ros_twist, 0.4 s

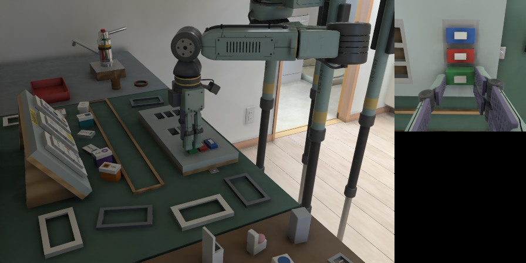R 593 189 68, 0 0 -100, 0 100 0, 42. Base. Camera 946 974 540, -38 -80 -47, -90 43 0

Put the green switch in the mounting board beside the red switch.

twist: {linear: {x: 0.000, y: 0.000, z: -0.067}, angular: {x: 0.00, y: 0.00, z: 0.00}}
gripper: {position: 0.030}
cmd_vel: {linear: {x: 0.000, y: 0.000}, angular: {z: 0.000}}
